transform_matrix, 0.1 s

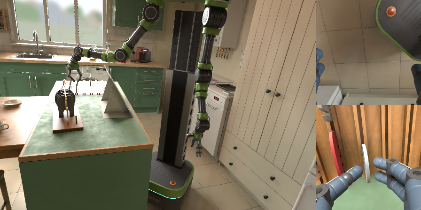R 286 -777 990, -10 10 -99, -70 70 14, 16, tips 0 -17 145, 12 15 146, -12 16 146. L 145 266 629, 8 6 -100, -82 -56 -10, 126, tips 0 75 145, 12 -74 147, -12 -74 147. Base. Camera 1456 514 1427, -86 -39 -34, -44 89 9
right matrix: -0.704 -0.704 -0.096 0.286 -0.711 0.697 0.098 -0.777 -0.002 0.137 -0.991 0.990; gripper: 0.016; thumb: 0.000 -0.017 0.145; index: 0.012 0.015 0.146; middle: -0.012 0.016 0.146
left matrix: 0.565 -0.821 0.079 0.145 -0.825 -0.562 0.055 0.266 -0.001 -0.096 -0.995 0.629; gripper: 0.126; thumb: 0.000 0.075 0.145; index: 0.012 -0.074 0.147; middle: -0.012 -0.074 0.147
base: 0.000 0.000 0.000

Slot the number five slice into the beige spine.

right matrix: -0.707 -0.701 -0.096 0.287 -0.708 0.700 0.099 -0.775 -0.002 0.138 -0.990 0.988; index: 0.012 0.016 0.146
left matrix: 0.565 -0.821 0.079 0.145 -0.825 -0.562 0.055 0.265 0.000 -0.096 -0.995 0.629
